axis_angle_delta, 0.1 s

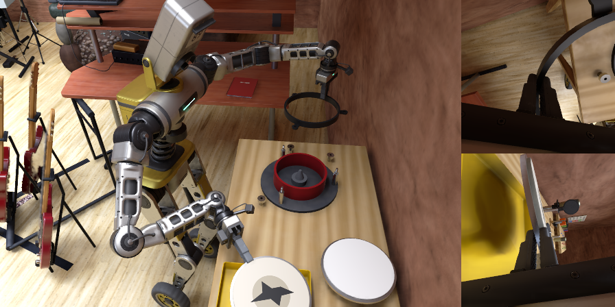R 459 -316 131, 79 -57 -21, 17 -13 98, 7. L 458 524 190, 0 0 -100, -22 -98 0, 7. Base. Camera 691 -867 1060, -34 67 -66, 91 42 -3

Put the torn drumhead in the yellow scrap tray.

right position: 0.3 -1.9 -0.2; rotation: 0.38 0.50 -0.78 2.7; gripper: 0.0
left position: 0.0 0.0 0.1; rotation: -1.00 0.08 -0.06 0.4; gripper: 0.0
base: 0.0 0.0 0.0
